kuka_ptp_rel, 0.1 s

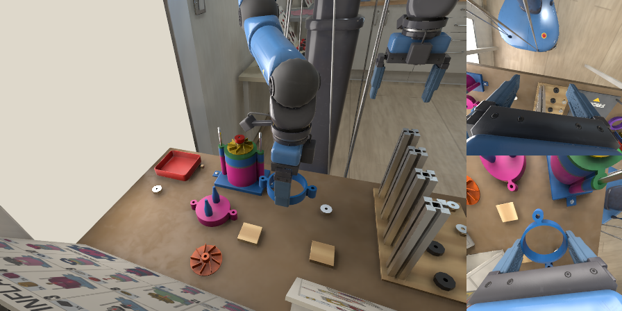R joints -26 10 76 0 -87 -64, 450 -33 92, -1 0 -100, -100 0 1, 83. L joints -19 -35 137 0 -102 19, 213 171 213, 0 0 -100, 0 100 0, 94. Torso joints 822. Base. Camera 830 22 462, -73 -33 -60, -36 93 -8

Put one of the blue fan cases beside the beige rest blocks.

R: PTP_REL {A1 -0.11, A2 1.23, A3 -5.04, A4 0.00, A5 3.82, A6 0.10}
R: GRIP(79.2)
